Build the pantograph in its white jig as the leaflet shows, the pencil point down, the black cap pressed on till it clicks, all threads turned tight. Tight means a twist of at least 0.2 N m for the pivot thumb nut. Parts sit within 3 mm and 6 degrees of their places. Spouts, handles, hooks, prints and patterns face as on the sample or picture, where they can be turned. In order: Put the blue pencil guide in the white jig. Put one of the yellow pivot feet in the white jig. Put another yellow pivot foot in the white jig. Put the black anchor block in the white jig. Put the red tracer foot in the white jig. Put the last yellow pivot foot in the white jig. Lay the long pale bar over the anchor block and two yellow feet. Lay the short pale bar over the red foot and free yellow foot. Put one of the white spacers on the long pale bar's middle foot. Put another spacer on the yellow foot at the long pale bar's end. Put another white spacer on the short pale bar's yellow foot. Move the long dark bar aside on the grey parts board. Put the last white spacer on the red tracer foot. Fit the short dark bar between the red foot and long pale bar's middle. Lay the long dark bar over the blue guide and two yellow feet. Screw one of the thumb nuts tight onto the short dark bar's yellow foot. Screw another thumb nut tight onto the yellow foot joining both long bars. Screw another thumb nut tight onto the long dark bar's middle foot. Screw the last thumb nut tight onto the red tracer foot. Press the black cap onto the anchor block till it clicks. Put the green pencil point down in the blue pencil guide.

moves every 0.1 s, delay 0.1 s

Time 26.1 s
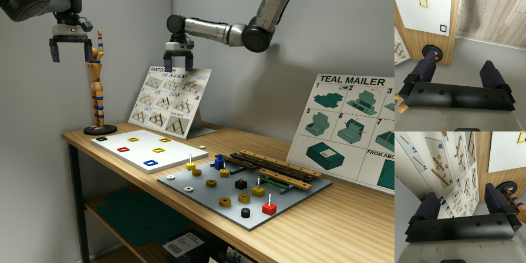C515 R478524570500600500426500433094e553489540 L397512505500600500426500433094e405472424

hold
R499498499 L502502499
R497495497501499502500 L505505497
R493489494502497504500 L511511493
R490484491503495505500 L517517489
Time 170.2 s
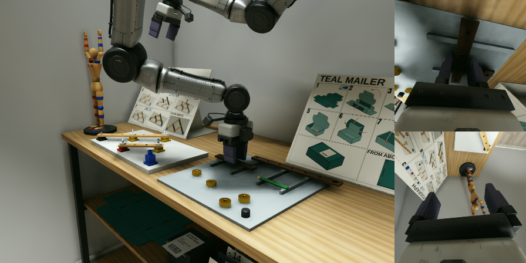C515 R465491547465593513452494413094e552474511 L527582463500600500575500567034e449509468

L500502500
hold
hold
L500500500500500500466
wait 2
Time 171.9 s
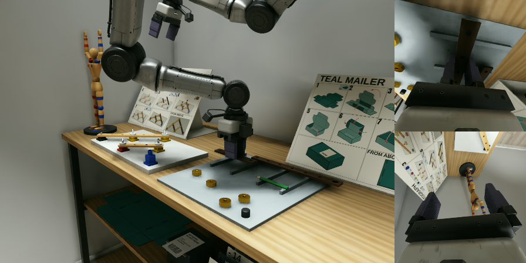C515 R465491547465593513452494413094e552474511 L526577463500600500574500567024e448509468

L483480509500488500500
L478485513500482500500
L471492516500477500500
L466496518500474500500e468490492
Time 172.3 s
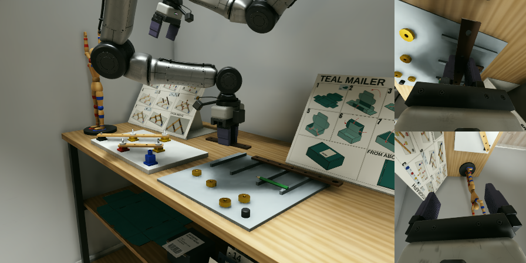C515 R465491547465593513452494413094e552474511 L520569466500600500561500579024e440506467

L463498519500473500500
L464498520500472500500
L464499519500472500500
L464499519500472500500
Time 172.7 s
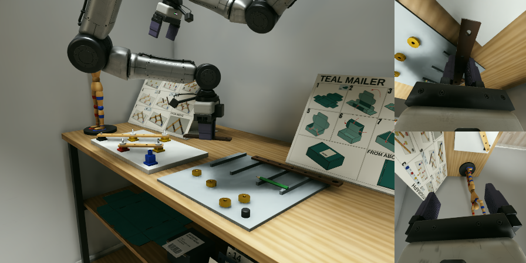C515 R465491547465593513452494413094e552474511 L504567474500600500525500597024e426502462

L463499520500472501500
L463499520500472501500
L464499520500472500500
L463499520500472500500
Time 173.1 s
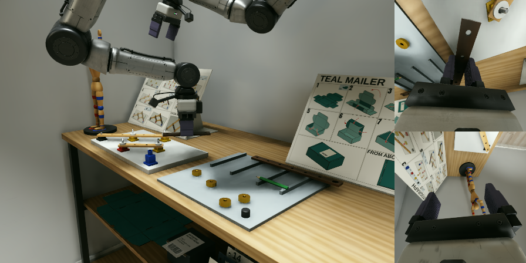C515 R465491547465593513452494413094e552474511 L488567482500600500483500599024e415496456

L463499520500472500500
L464498520501472500500
L464498519501472500500
L463499519500472500500
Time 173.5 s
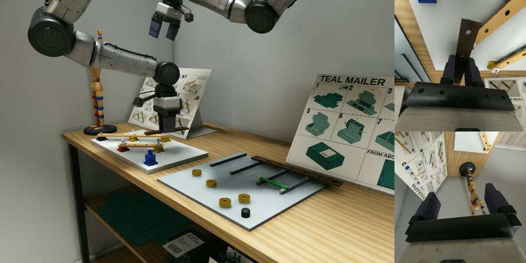C515 R465491547465593513452494413094e552474511 L472566490500600500444500583024e407490451

L463499520500472500500
L463498520500472500500
L464498520500473500500
L465499520500473500500
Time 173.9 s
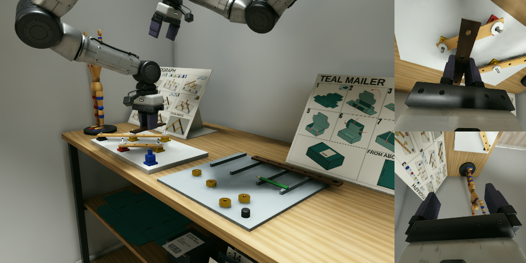C515 R465491547465593513452494413094e552474511 L456565498500600500415500552024e401485448

L468501518500475501500e494491500
L472503515500478501500
L478505512500483500500
L485506508500489500500
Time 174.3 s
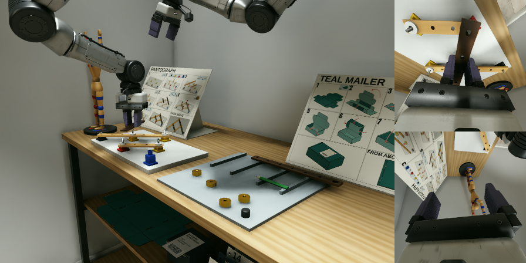C515 R465491547465593513452494413094e552474511 L442566505500600500401500517024e398481447

L492506504500494500500
L497505502
L499503500500499500500
hold
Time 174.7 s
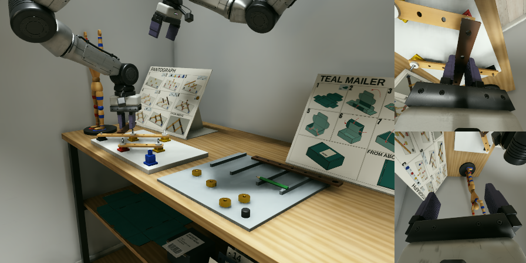C515 R465491547465593513452494413094e552474511 L437568507500600500400500506024e399482447

hold
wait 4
L500501500
L500503500
L501506500
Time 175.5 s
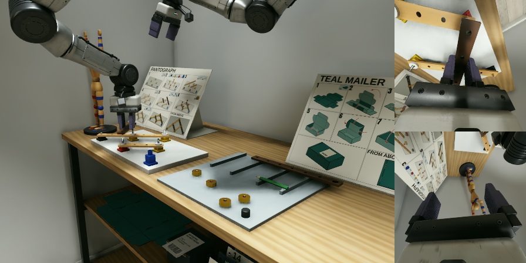C515 R465491547465593513452494413094e552474511 L437569507500600500400500505024e399482447

L501508500501500500500
L500508500
L499507500
L499507501
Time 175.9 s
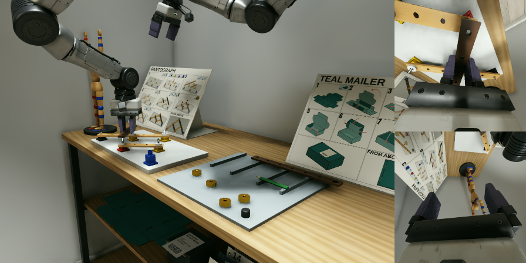C515 R465491547465593513452494413094e552474511 L437572507500600500400500505024e400484447

L500508501
L500508500
L500507500
L500505500
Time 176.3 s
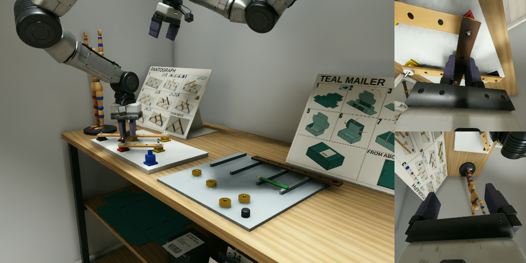C515 R465491547465593513452494413094e552474511 L437575507500600500400500505024e402485448

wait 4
L500500500500500500510
hold
hold
hold
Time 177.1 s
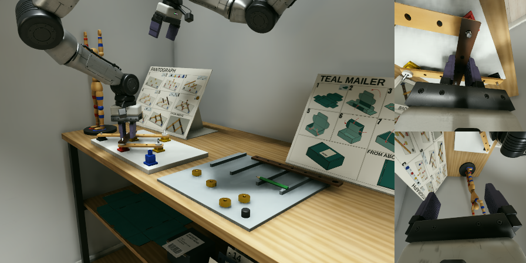C515 R465491547465593513452494413094e552474511 L437576507500600500400500505024e402486448

hold
hold
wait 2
L500497500
L501494499
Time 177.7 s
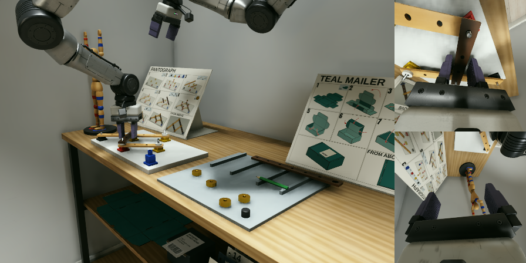C515 R465491547465593513452494413094e552474511 L437576507500600500400500505034e402486448

L507492496500499500500
L515490492500497500500
L526490487500495500500
L535491482500494500500
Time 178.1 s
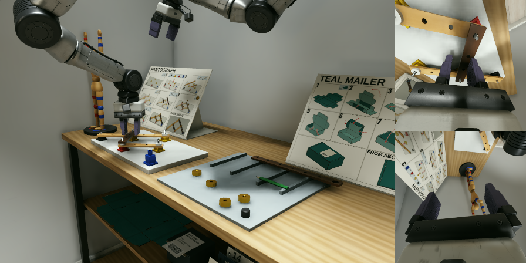C515 R465491547465593513452494413094e552474511 L442572505500600501400500502034e402485447

L546494476499492500500
L553497473499490500500
L557500471500490500500
L558500470500490500500
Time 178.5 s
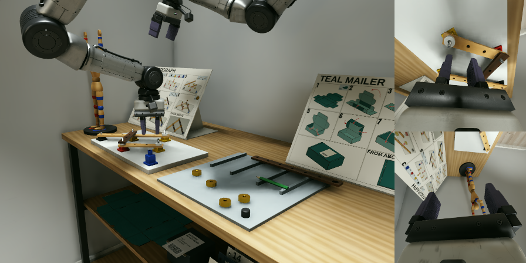C515 R465491547465593513452494413094e552474511 L462570495500600500401500490034e407492443

L557499470500490500500e531527490
L557499471500490500500e534526490
L557500471500490500500e538526488
L558500470500489500500e542525485
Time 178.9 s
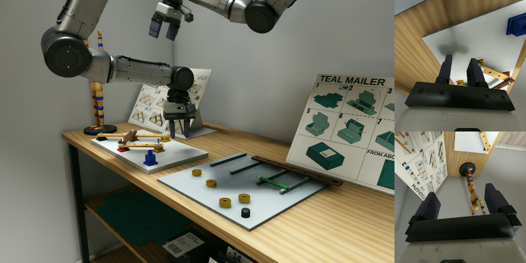C515 R465491547465593513452494413094e552474511 L488570484499600500403499475034e420503439

L557500470500489500500
L557499471500490499500
L557499471500490499500
L557500470500490500500e549514483
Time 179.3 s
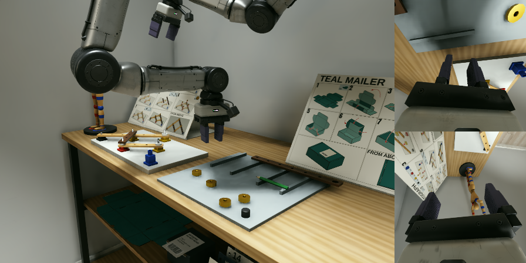C515 R465491547465593513452494413094e552474511 L513569472500600500408500460034e440513432

L557500470500490500500e550510484
L557499471500490500500e550507483
L556499471500490500500e551504482
L555500472500490500500e550501482
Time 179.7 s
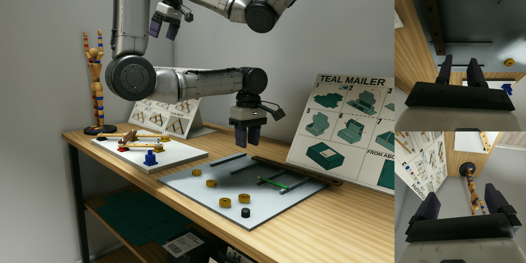C515 R465491547465593513452494413094e552474511 L538569460500600500416500446034e462518425

L551501474500491499500e546498484
L544503477500492499500e539496488
L533505483500494500500
L523506488500496500500
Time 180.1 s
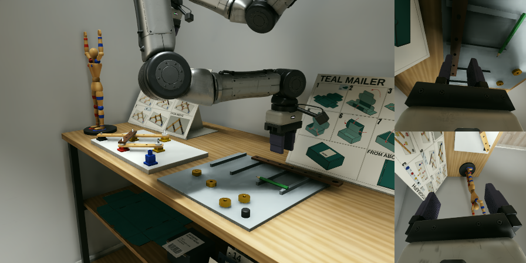C515 R465491547465593513452494413094e552474511 L559570450500600500424500435034e482517420

L513506493
L505505497
hold
hold
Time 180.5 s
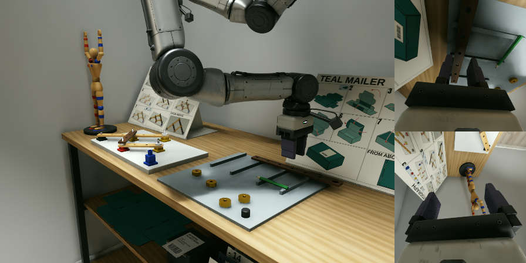C515 R465491547465593513452494413094e552474511 L564573447500600500425500434034e488516418

hold
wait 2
L499501502
L498503503500499500500
L497507504
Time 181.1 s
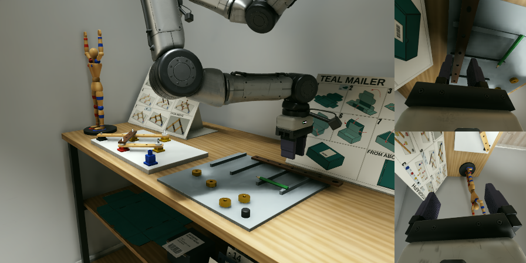C515 R465491547465593513452494413094e552474511 L564573448500600500425500434034e488516418

L497511503
L497515503
L498517502
L499515502
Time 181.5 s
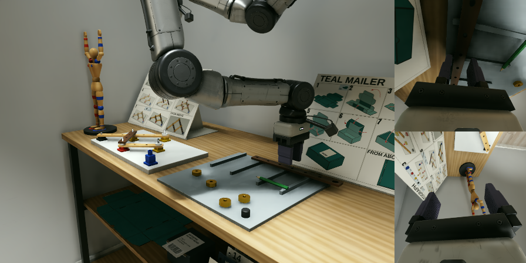C515 R465491547465593513452494413094e552474511 L562578449500600500426500433034e488517419

L500512501
L500507500
L500503499
hold
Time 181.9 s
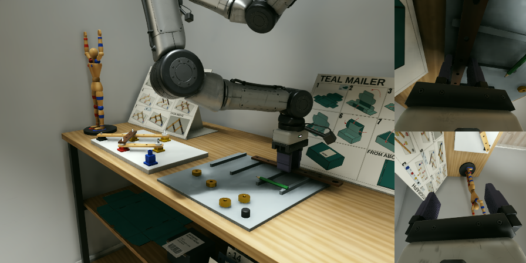C515 R465491547465593513452494413094e552474511 L562583450500600500426500433034e489517420

hold
L501500500500500500467
hold
hold
hold
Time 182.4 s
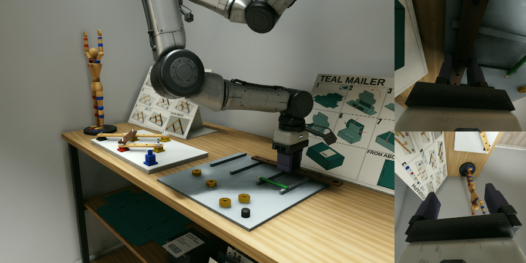C515 R465491547465593513452494413094e552474511 L563583449500600500426500433034e489517420

hold
hold
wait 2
L500497500
L500493500
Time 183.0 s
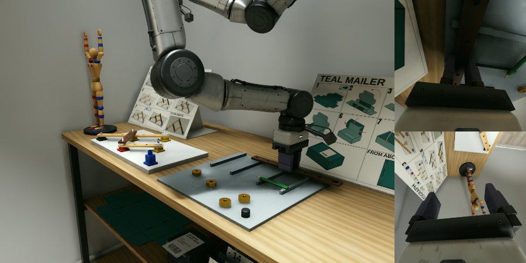C515 R465491547465593513452494413094e552474511 L563583449500600500426500433024e489517420

L499487500
L499482500e495501500
L496477502500501500500
L491474505500502500500
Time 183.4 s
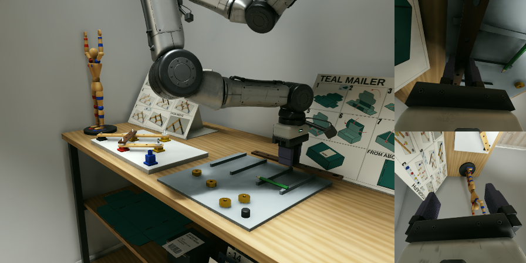C515 R465491547465593513452494413094e552474511 L562578449500600500426500433024e488517420

L481477509500504500500
L471482514500507501500
L460488520501510501500e464504513
L452493524501511501500e455503517
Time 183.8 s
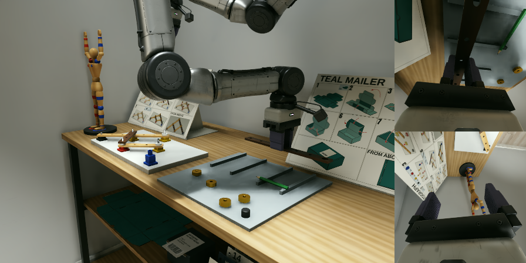C515 R465491547465593513452494413094e552474511 L555568453500600500422500438024e480518420

L446496527502512501500e450500519
L443498527502513502500e448496520
L443498528501514501500e447493520
L443498528501514501500e447489520
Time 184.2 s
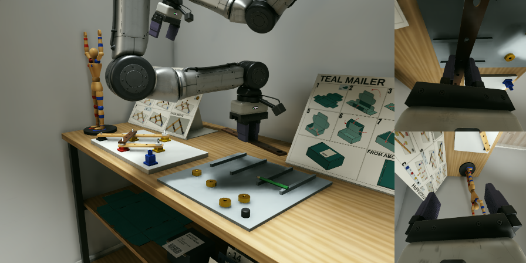C515 R465491547465593513452494413094e552474511 L532565463499600503412500453024e459518427

L444498528502514501500e447485519
L444498528502513501500e448481518
L444498528502513500500e449477517
L443498528502513500500
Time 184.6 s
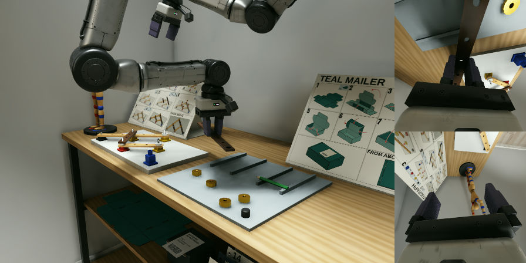C515 R465491547465593513452494413094e552474511 L507564474498600505404500472024e435511434

L443498527502513501500
L446499527501513501500
L451501525501512500500
L458503521501510500500
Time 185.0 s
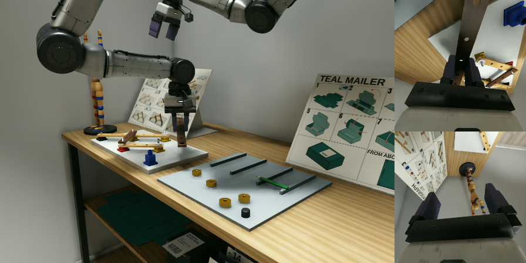C515 R465491547465593513452494413094e552474511 L482564485499600508400500492024e415499440

L468505515501508500500
L478506511501505500500
L488505506501503500500
L495504502
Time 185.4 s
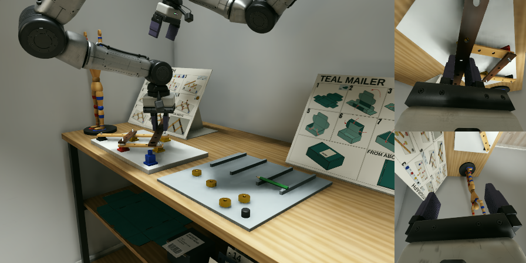C515 R465491547465593513452494413094e552474511 L468565492500600509400500504024e406491441

L499503500
hold
hold
hold
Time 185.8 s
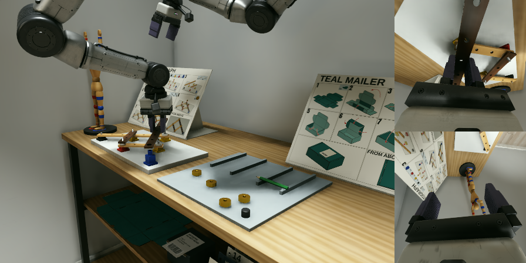C515 R465491547465593513452494413094e552474511 L466567492500599510400500505024e406491441

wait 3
L500501500501500500500
L500502500502500500500
L500503500
L500504500
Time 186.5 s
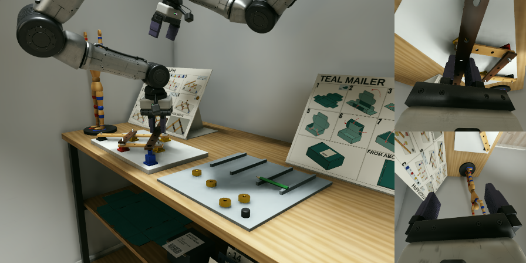C515 R465491547465593513452494413094e552474511 L466567493500599512400500505024e406491441

L501504500
L501503500
L500502500
L499502501
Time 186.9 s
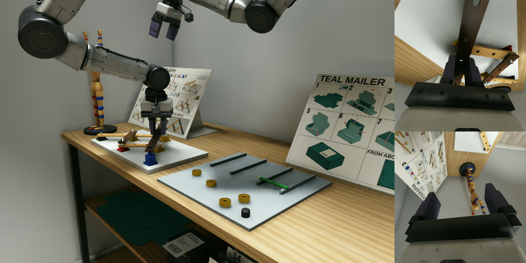C515 R465491547465593513452494413094e552474511 L467569493500599512400500505024e407492441

L500502502
L500503503499500500500e500500505
L500504502498500500500e501500506
L500505501497500500500
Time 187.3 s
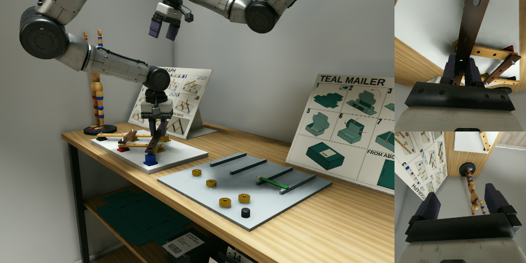C515 R465491547465593513452494413094e552474511 L466570493500599511400500505024e407492442

L500506499496500500500
L500507499496500500500
L500507500496500500500
L500507500497500501500
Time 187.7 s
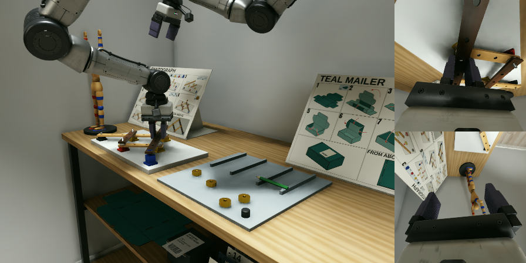C515 R465491547465593513452494413094e552474511 L466573493501600505400500505024e408493444

L500506500497500501500
L500506500497500500500
L500505500
L500503500499500500500
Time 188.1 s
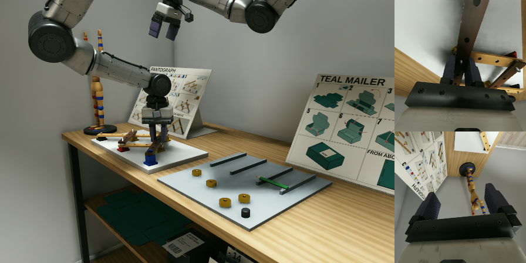C515 R465491547465593513452494413094e552474511 L466576493500600501400500505024e410494445

L500502500
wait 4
L500500500500500500510
hold
hold
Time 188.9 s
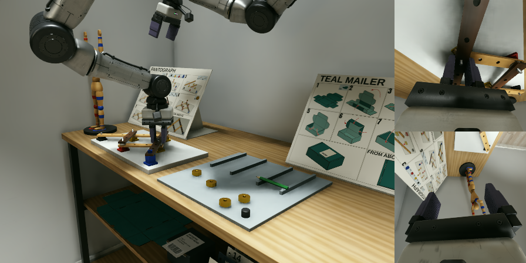C515 R465491547465593513452494413094e552474511 L466576493500600500400500505024e410495445

hold
hold
hold
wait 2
L500497500
